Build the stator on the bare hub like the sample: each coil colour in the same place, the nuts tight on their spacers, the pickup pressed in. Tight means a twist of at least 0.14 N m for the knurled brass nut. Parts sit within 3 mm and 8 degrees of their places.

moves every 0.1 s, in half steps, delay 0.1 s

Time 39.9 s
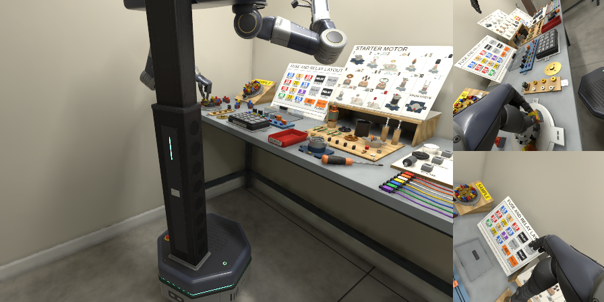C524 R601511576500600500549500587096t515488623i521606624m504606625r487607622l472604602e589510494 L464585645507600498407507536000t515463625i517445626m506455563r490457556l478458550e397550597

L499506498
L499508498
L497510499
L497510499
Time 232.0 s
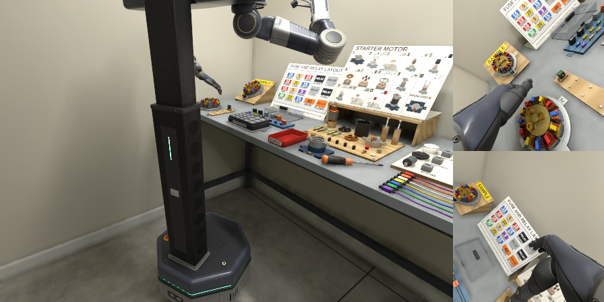C524 R600511576500600500549500587096t515488623i521606624m504606625r487607622l472604602e588510494 L469583654500600500408500460000t555411585i518396625m504394625r484391618l462394598e436563578

Lt476531494i501523496r503529453l505538458
Lt487516494i500505499m501504488l505509476
Lt496504497i500503499m500501494r500500492l503500494
Lt497503498i500504499l501500496
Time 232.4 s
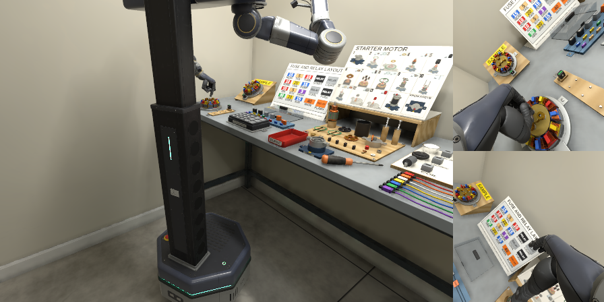C524 R600511576500600500549500587096t515488623i521606624m504606625r487607622l472604602e588510494 L469583654500600500408500460000t524453582i517448625m506457579r490460569l477462563e436563578

L496500502502502495500m500500497
L496500504504506487500i500503499
L494500505508508476500i500501500
L493502508513510467500
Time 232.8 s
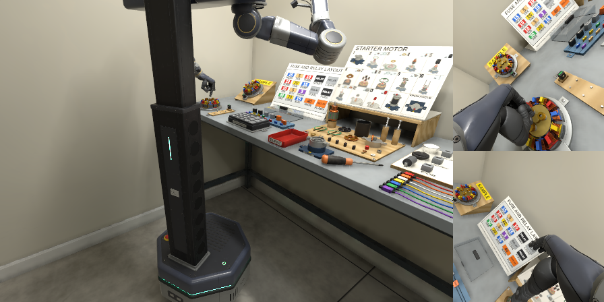C524 R600511576500600500549500587096t515488623i521606624m504606625r487607622l472604602e588510494 L470583655503600501408503461000t522455581i517452625m506457575r490460566l477462560e436563578

L491514509512510470500
L492524506509506478500
L496522502505504488500
L498516501
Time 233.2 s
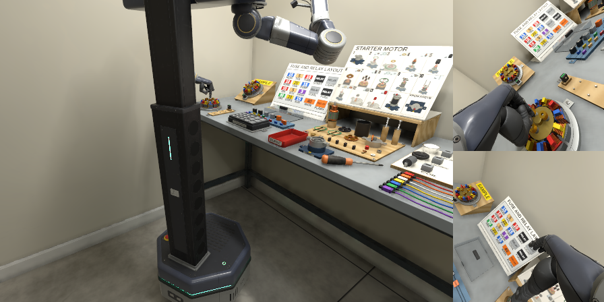C524 R600511576500600500549500587096t515488623i521606624m504606625r487607622l472604602e588510494 L469586657526596509409527470000t521456581i517452625m506457575r490460566l478462560e434564575

L498510505
L499504512
L506500521
L516498528
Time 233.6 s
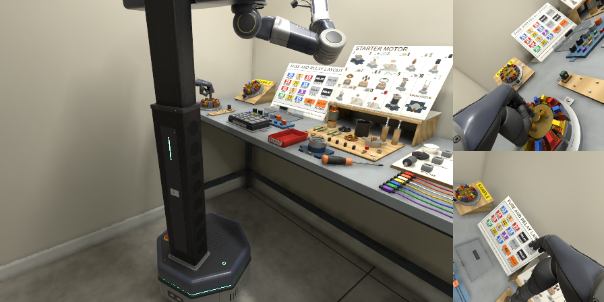C524 R600511576500600500549500587096t515488623i521606624m504606625r487607622l472604602e588510494 L469588658527596509409529471000t521456581i517453624m506457575r490460566l478462560e434564576

L523498524e519492524
L527498513499500498500i499494502
L522500491i499493502
L511498477i499495502
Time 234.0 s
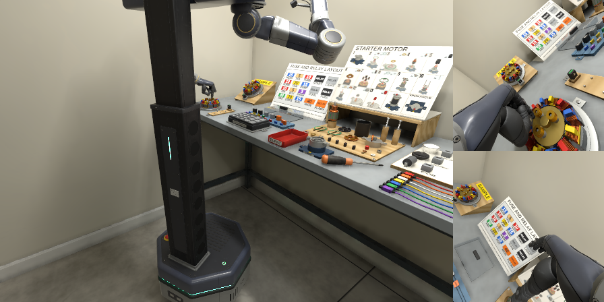C524 R600510576500600500549500587096t515488623i521606624m504606625r487607622l472604602e588510494 L473588664528596509409529470000t521456580i518456623m506457575r490460566l478462560e437562580

L495498467i499496501
L482500464
L474500475i500501500
L470500488
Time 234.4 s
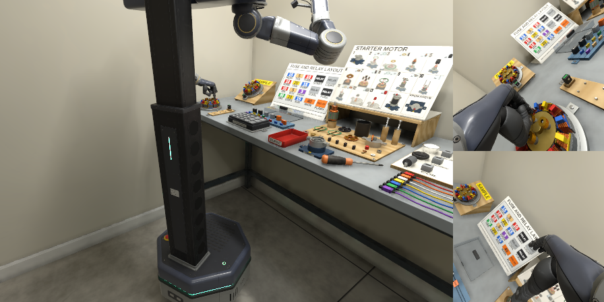C524 R601511576500600500549500587096t515488623i521606624m504606625r487607622l472604602e588510494 L474588658528596509409529471000t521456580i516445626m506457575r490460566l478462560e435564575

L475500508i501503499
L485500523i501504499
L497500535i500503499
L512500537
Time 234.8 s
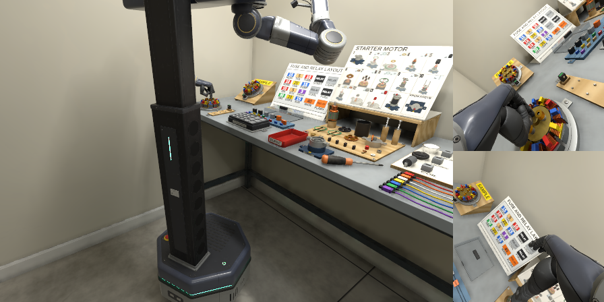C524 R600510576500600500549500587096t515488623i521606624m504606625r487607622l472604602e588510494 L470588656528596508409529471000t521456580i518452625m506457575r490460566l478462560e435564575

L522500527
L525498514
L523498493i498492503
L513498478i498491503
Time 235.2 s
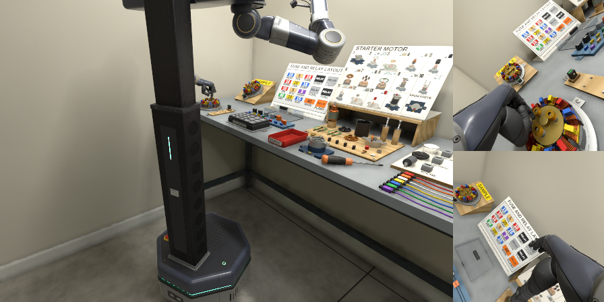C524 R600511577500600500549500587096t515488623i521606624m504606625r487607622l472604602e588510494 L473589663528596508409529470000t521456580i518458622m506457575r490460566l478462560e437562580

L496498466
L484498463i499498500
L474500475i499500500
L472500489i500504499
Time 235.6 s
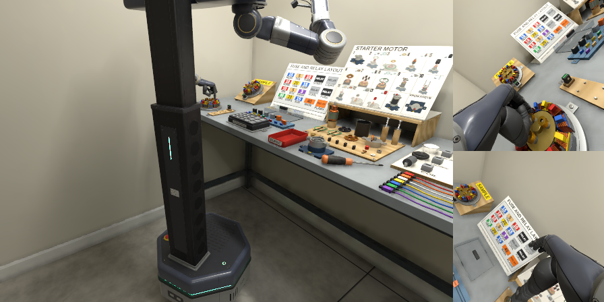C524 R601511576500600500549500587096t515488623i521606624m504606625r487607622l472604602e588510494 L474588657528596509409529470000t521456580i516444627m506457575r490460566l478462560e435564574

L475500508i501507498
L483500524
L495500538i501508498
L501500547i500509497
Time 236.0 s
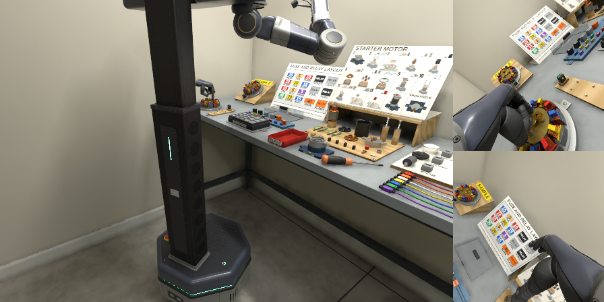C524 R601511575500600500549500587096t515488623i521606624m504606625r487607622l472604602e588510494 L471588656528596507409529472000t521456580i517443627m506457575r490460566l478462560e434564575

L504502549
L505502547i499505498
L500500536i500505498
Li501508497
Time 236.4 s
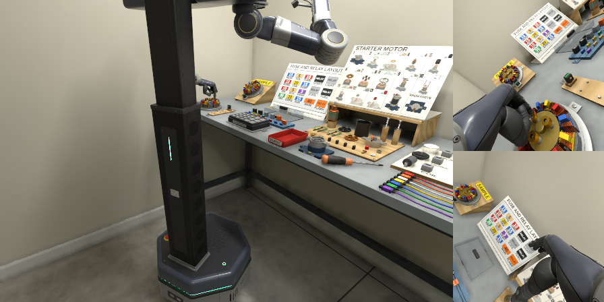C524 R601511575500600500549500587096t515488623i521606624m504606625r487607622l472604602e588510494 L475588660528596508409529471000t521456580i517448626m506457575r490460566l478462560e437562580

Li500502499
Li500499501
hold
L500500500
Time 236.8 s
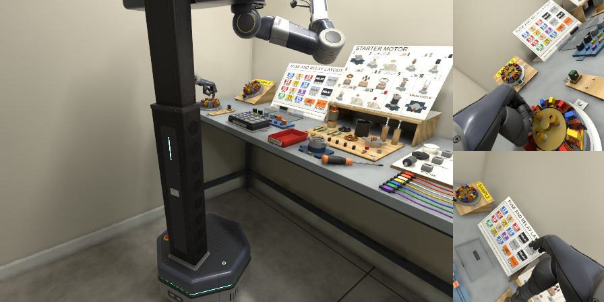C524 R600510576500600500549500587096t515488623i521606624m504606625r487607622l472604602e588510494 L474588663528596509409529470000t521456580i518455623m506457575r490460566l478462560e437562580

L500502496i500498501
L501500484i499498501
L496498473
L488498466
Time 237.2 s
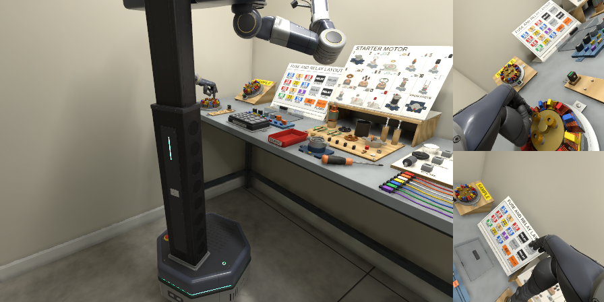C524 R600511576500600500549500587096t515488623i521606624m504606625r487607622l472604602e588510494 L475589662528596509409529470000t521456580i517451625m506457575r490460566l478462560e436563578

L479500468i500502499
L471500479i501507498
L470500497i501509497
L477500516i502510497
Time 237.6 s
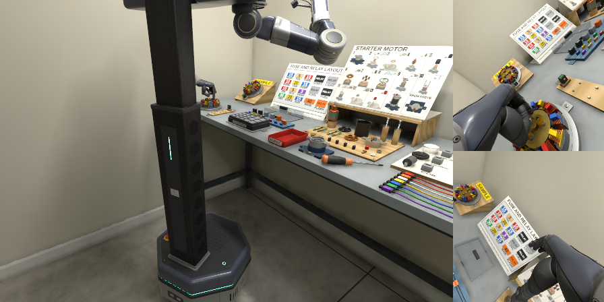C524 R601511576500600500549500587096t515488623i521606624m504606625r487607622l472604602e588510494 L472588656528596508409529471000t521456580i516446626m506457575r490460566l478462560e434564573

L493500530i501507498
L508500534i500501500
L519498529i499498501
L524498517i499493503
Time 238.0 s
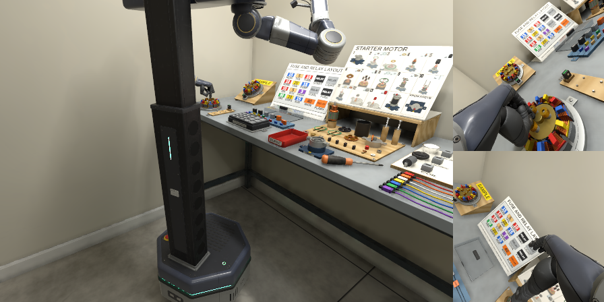C524 R600510576500600500549500587096t515488623i521606624m504606625r487607622l472604602e588510494 L470589660528596508409529470000t521456580i518458623m506457575r490460566l478462560e435563578

L524498499i499495502
L516498483i499494502
L504498471i499496501
L488498466
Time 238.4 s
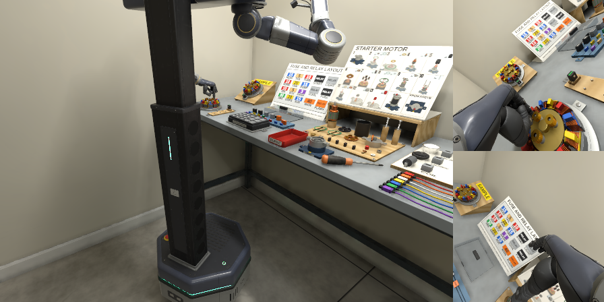C524 R600511576500600500549500587096t515488623i521606624m504606625r487607622l472604602e588510494 L475589663528596508409529470000t521456580i517452625m506457575r490460566l478462560e436563579

L475500468
L469502478i501504499
L469500495
L479500515i500503499
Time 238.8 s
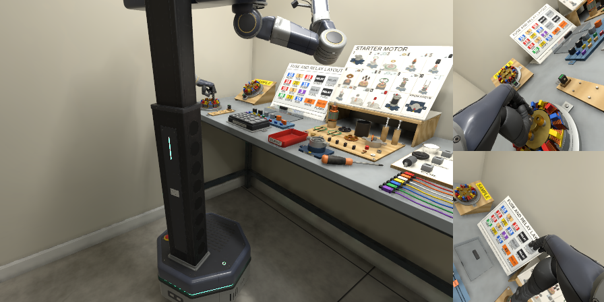C524 R601511576500600500549500587096t515488623i521606624m504606625r487607622l472604602e588510494 L472589656528596508409529471000t521456580i517448626m506457575r490460566l478462560e434564573

L494500528i500501500
L509500531
L519498529
L525498519i499495502
